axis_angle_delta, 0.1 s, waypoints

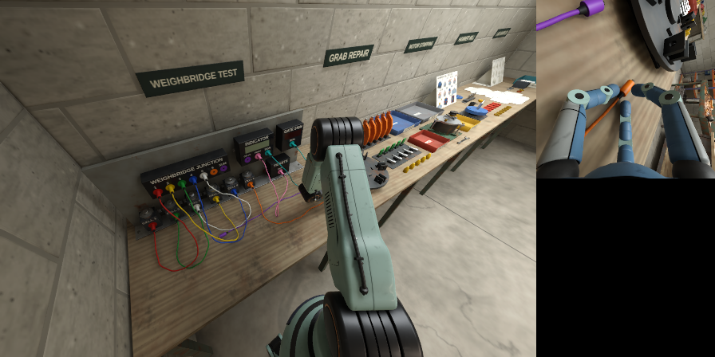R 378 -446 873, 1 -82 -58, -87 -29 40, 21, tips 0 -19 146, 16 9 147, -16 9 146. Base. Camera 40 167 1567, 62 -38 -69, -52 -85 0

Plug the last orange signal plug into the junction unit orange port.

position: 0.0 -0.3 -0.8; rotation: -0.05 -0.17 0.98 0.6; gripper: 2.1; index: 0.0 0.0 0.0; middle: 0.0 0.0 0.0
base: 0.0 0.0 0.0
